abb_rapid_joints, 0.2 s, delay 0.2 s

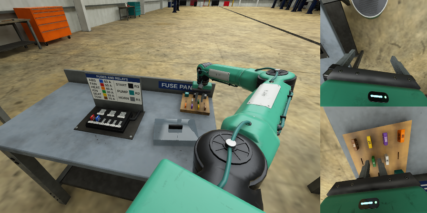R joints 84 104 -98 72 -84 77 -143, 286 -860 49, 0 0 -100, 94 34 0, 24. L joints 127 39 -97 108 -57 97 -111, 479 147 373, 0 0 -100, 0 100 0, 110. Torso joints 622. Base. Head -58 37. Camera 99 -76 576, 42 -68 -61, -85 -53 0
T_ROB_R: MoveAbsJ [84.1,104.3,-97.8,71.8,-84.3,77.1,-143.1], vmax, fine, tool0;
T_ROB_R: g_MoveTo 24.5;
T_ROB_L: MoveAbsJ [127.5,38.8,-97.4,107.7,-57.4,96.8,-110.9], vmax, fine, tool0;
T_ROB_L: g_MoveTo 110.0;
Set_torso [621.7];
Set_base [0.0,0.0,0.0];
Set_head [-58.2,37.2];

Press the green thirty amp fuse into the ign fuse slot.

T_ROB_R: MoveAbsJ [83.6,104.0,-99.1,71.6,-83.5,75.5,-143.3], vmax, fine, tool0;
Set_base [0.1,0.0,0.0];
